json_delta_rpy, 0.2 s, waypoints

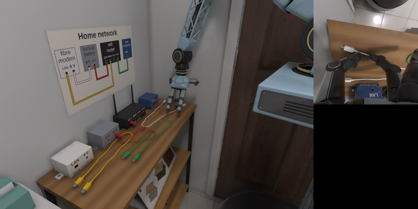R 630 -46 29, -3 10 -99, -38 92 10, 18, tips 0 -22 176, 30 125 157, 0 20 178, -30 125 157. Camera 55 731 483, 63 -65 -43, -72 -69 -2

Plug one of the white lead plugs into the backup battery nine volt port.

{"arm": {"position": {"x": -0.2, "y": -3.6, "z": 16.1}, "rotation": {"roll": -0.7, "pitch": -0.1, "yaw": -7.1}, "thumb": {"thumb_x": 0.0, "thumb_y": 0.0, "thumb_z": 0.1}, "index": {"index_x": 0.0, "index_y": 0.6, "index_z": -0.5}, "middle": {"middle_x": 0.0, "middle_y": -0.2, "middle_z": 0.2}, "ring": {"ring_x": 0.0, "ring_y": -0.1, "ring_z": 0.1}}}
